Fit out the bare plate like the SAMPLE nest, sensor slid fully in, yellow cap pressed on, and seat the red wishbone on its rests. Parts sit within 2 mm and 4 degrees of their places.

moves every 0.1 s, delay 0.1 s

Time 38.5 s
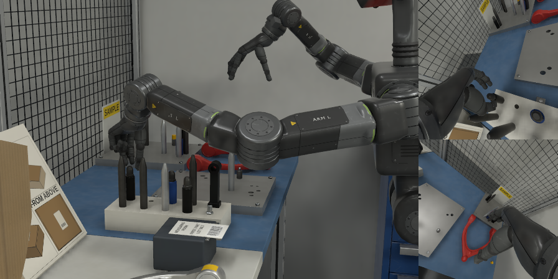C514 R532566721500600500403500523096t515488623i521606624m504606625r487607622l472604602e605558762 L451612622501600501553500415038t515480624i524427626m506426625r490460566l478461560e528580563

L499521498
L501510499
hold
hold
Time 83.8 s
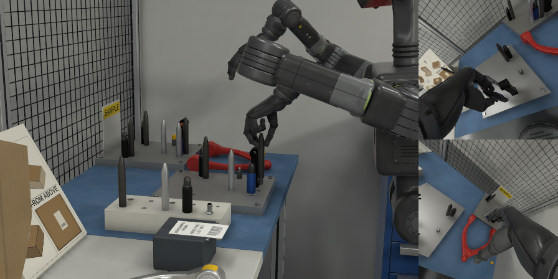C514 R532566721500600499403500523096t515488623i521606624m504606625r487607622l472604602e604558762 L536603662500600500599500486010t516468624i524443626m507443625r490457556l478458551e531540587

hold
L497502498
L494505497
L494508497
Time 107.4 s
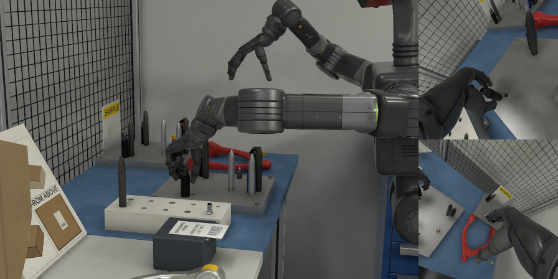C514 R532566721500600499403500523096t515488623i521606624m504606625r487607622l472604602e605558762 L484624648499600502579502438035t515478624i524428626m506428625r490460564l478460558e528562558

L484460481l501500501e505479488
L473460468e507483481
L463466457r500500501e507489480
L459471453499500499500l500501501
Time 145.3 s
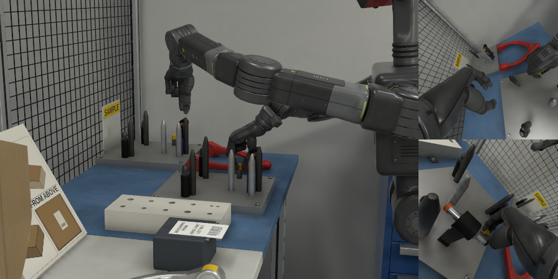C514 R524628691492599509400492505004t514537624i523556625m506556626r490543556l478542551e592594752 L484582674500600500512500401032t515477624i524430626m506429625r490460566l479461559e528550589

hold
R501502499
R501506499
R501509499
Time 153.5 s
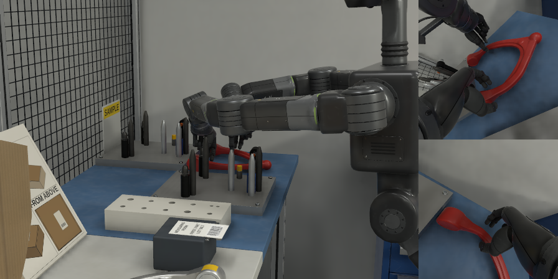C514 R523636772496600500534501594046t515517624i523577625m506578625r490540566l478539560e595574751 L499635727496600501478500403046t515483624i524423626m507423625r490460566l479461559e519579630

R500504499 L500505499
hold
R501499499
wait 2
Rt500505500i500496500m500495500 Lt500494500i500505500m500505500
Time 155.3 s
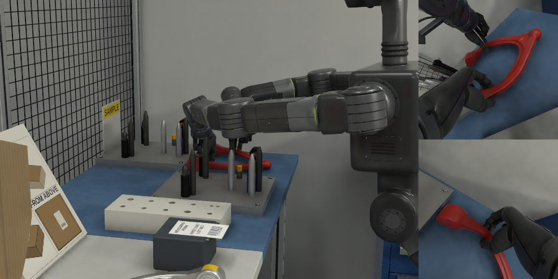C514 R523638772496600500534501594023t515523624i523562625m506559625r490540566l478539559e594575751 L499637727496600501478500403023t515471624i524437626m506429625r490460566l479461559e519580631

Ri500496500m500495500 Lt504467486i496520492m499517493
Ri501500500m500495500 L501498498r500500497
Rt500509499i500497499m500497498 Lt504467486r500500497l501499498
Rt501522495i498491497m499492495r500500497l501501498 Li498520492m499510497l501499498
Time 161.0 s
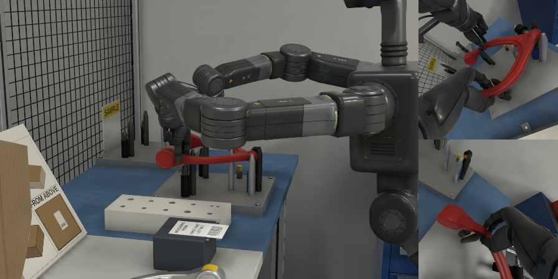C514 R505612695500600498534502594012t519530624i524559625m507555625r490542556l478541551e565554711 L481612649499600499478499403018t514469624i523438626m507434624r489457556l478458551e510568559

hold
L502498500
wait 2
R502499500t499515495i498493497m499493496 L501499501t504483494i499512496m499504498
Rt500499500i500499500m500499500 Lt499500500i500501500m500501500
Ri500501500m500501500 Lt500501500i500499500m500499500
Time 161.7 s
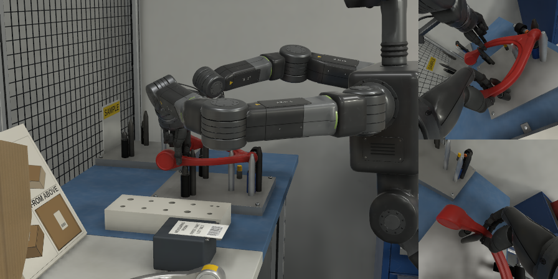C514 R505613695500600498534502594013t519529624i524559625m506555625r490542556l478541551e565554711 L482612649499600499478499402019t514470624i523438626m506434624r489457556l478458551e510569559

Rt500499500i500502500m500502500 Lt500501500i499498500m500498500
Rt499499500i500502500m500502500 Lt501501500i500498500m500497500
Rt499498500i500503500m500503500 L501499500t501502500i500497500m500496500
R502499501t497492500i500508500m500513500r500500503l500500502 Lt501508500i500490500m500490501r500501504l501502502
Rt495487500i500512500m500516500r500499504l500499503 Lt501509500i500490499m499487501l500501503
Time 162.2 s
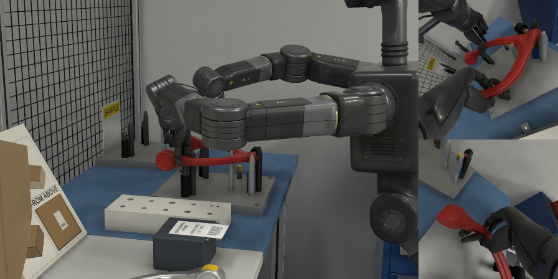C514 R505613695500600498534502594019t520527624i524563625m506559625r490542556l478541551e565554711 L482612649499600499478499402025t514473624i523434626m507431624r489457556l478458551e509569559

Rt495488500r500497505l501498506 Lr500502507l501502505
Rt498496500r500499506 Li501498499m500498500l500501503
Rt499502500m500502500l500500503 Lt500501500m500504500r500499503l501502503
Rr500501503l500500502 Lm500506500r500500502l501501503
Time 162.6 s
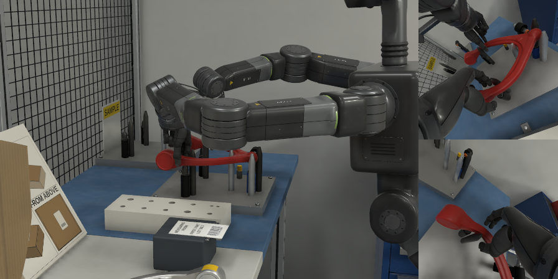C514 R505613695500600498534502594043t515516624i524574625m506574625r490540563l479539557e565554711 L482612649499600499478499402043t515481624i523426625m506420625r490459563l478460556e509569559

R501492500r500500502l500500502 L502493500m500504500r500500502
R501480500l501499502 L502481500r500501503
R502466502500499500500 L501468500r500500501l500500501
R503457505500497500500r500500501 L501460499r500501501l500500501e500483502
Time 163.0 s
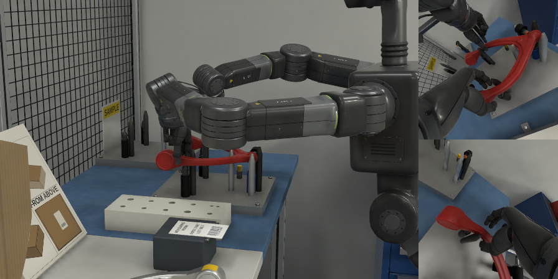C514 R505608695500600498534502594041t515518624i524574625m507574625r490540565l479539559e565551711 L481608649499600499478499402040t515481624i524426625m506425625r490459566l479461558e509567559

R505457512500493500500 L500457493
R507464521500488500500 L497456482
R508472529500484500500e522470524 L495461475
R508475532500482501500e524466523 L495466474
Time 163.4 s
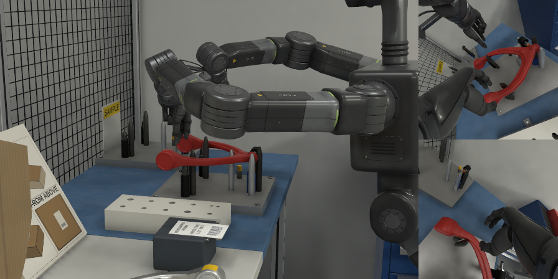C514 R507594701500600498523502597041t515518624i524574625m507574625r490540566l479539559e571541717 L481592645499600499478499402040t515481624i524426625m506425625r490460566l479461559e511561557

R508477530500483500500e525467519 L497476480
R508482524500486500500e521480518 L499487490
R506487516500490500500
R503494509 L501499501
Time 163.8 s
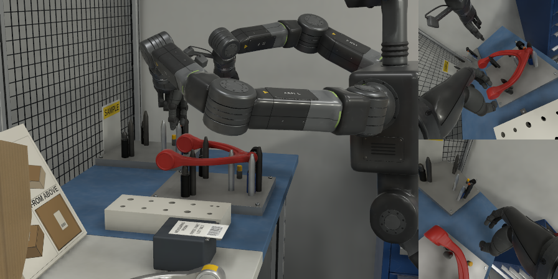C514 R509586711500600498502502600041t515518624i524574625m507574625r490540566l479539559e579531724 L479585638499600499478499402040t515481624i524426625m506425625r490460566l479461559e511559555

hold
R501499500
hold
L502498500
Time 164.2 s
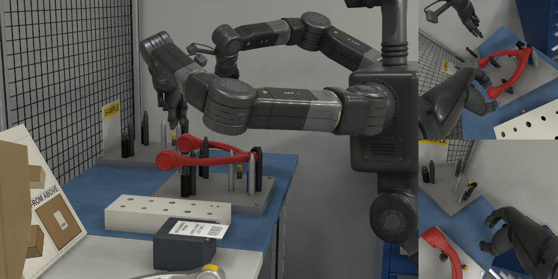C514 R509585712500600498499502600041t515518624i524574625m507574625r490540566l479539559e580531725 L479585638499600499478499402040t515481624i524426625m506425625r490460566l479461559e511559555

hold
L502498501
L502498501
hold
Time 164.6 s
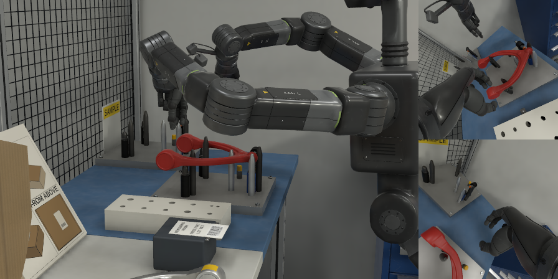C514 R509585712500600498499502600041t515518624i524574625m507574625r490540566l479539559e580531725 L479585638499600499478499402040t515481624i524426625m506425625r490460566l479461559e511559555

hold
hold
hold
hold
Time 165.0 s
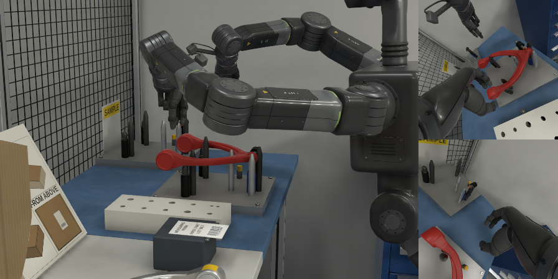C514 R509585712500600498499502600041t515518624i524574625m507574625r490540566l479539559e580531725 L479585638499600499478499402040t515481624i524426625m506425625r490460566l479461559e511559555

done
